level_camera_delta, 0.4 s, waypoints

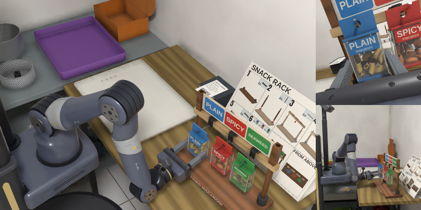R 123 990 896, 76 -17 62, 63 0 -77, 64. Base. Camera 1121, 0 67 75, 100 0 0

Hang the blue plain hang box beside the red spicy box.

R516504512500500500497
